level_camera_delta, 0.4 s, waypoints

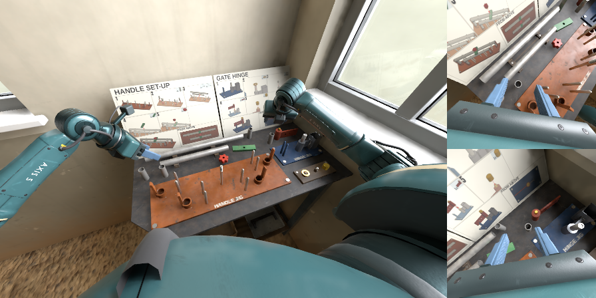R 208 369 541, 9 83 56, 99 0 -17, 55. L -246 377 365, 34 84 41, 77 0 -64, 55. Base. Head -20 45. Camera 528, 0 70 71, 100 0 0

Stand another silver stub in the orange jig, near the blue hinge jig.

R526569525500501500500 L503568505500501500500 B500500500 E500500
